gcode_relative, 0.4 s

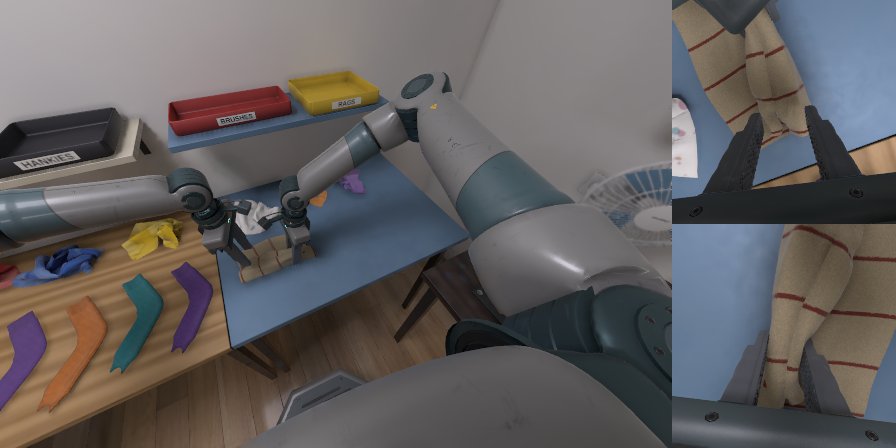R 553 -55 18, -2 16 -99, 99 11 0, 33. L 558 72 98, 1 -13 -99, -98 21 -4, 46. Base. Head -23 49. Camera 128 -30 649, 60 -25 -76, -38 -92 0

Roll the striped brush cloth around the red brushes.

T1 G91 G1 X0.0 Y0.0 Z0.0 A0.0 B0.0 C0.0 S29.2
T2 G91 G1 X-1.0 Y-0.9 Z2.7 A0.0 B-1.7 C1.3 S46.4
